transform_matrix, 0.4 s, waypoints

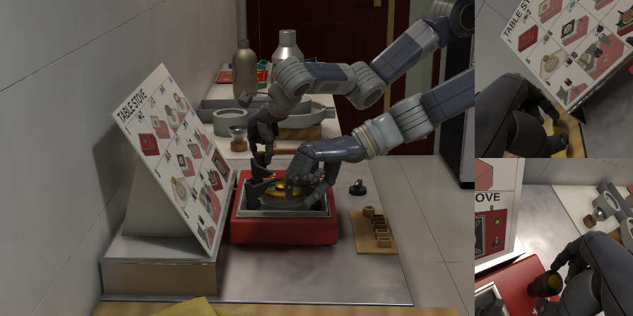R 563 35 111, 1 -3 -100, 54 -84 2, 25, tips 15 19 124, 15 75 126, 7 43 70, -10 40 61, -22 40 55. L 477 401 163, 43 21 -88, -90 4 -43, 9, tips 15 -30 125, 15 -64 126, 7 -44 74, -10 -40 66, -22 -39 59. Base. Camera 486 1432 605, 9 -94 -34, -100 -8 -3
right matrix: 0.840 0.543 0.005 0.563 0.543 -0.839 -0.026 0.035 -0.010 0.025 -1.000 0.111; gripper: 0.025; thumb: 0.015 0.019 0.124; index: 0.015 0.075 0.126; middle: 0.007 0.043 0.070; ring: -0.010 0.040 0.061; little: -0.022 0.040 0.055
left matrix: 0.054 -0.900 0.433 0.477 -0.978 0.040 0.205 0.401 -0.202 -0.434 -0.878 0.163; gripper: 0.009; thumb: 0.015 -0.030 0.125; index: 0.015 -0.064 0.126; middle: 0.007 -0.044 0.074; ring: -0.010 -0.040 0.066; little: -0.022 -0.039 0.059
base: 0.000 0.000 0.000

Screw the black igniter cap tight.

right matrix: 0.186 0.982 0.016 0.563 0.982 -0.186 -0.013 0.035 -0.009 0.018 -1.000 0.111; middle: 0.007 0.044 0.074; ring: -0.010 0.040 0.063; little: -0.021 0.039 0.060
left matrix: 0.055 -0.900 0.433 0.477 -0.978 0.040 0.206 0.401 -0.202 -0.434 -0.878 0.163; gripper: 0.010; thumb: 0.015 -0.029 0.125; middle: 0.006 -0.044 0.074; little: -0.021 -0.039 0.059
base: 0.000 0.001 0.000
